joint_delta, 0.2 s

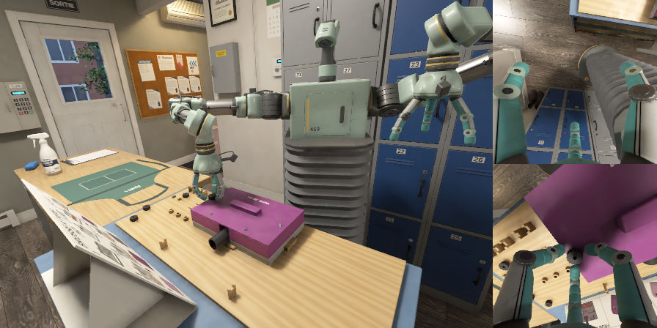R joints 103 75 -108 123 -121 102 -168, 372 -379 96, 0 0 -100, 100 7 0, 36, tips 0 -26 146, 23 13 147, -22 13 146. L joints 127 52 -97 127 -97 115 -41, 344 224 287, 0 0 -100, 21 -98 0, 142, tips 0 82 147, 71 -41 147, -71 -41 147. Torso joints 368. Base. Camera 1006 -72 445, -91 -25 -34, -24 97 -7

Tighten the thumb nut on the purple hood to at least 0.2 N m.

R499500500500499499501496t500503500i496498499m503498500 B500500500
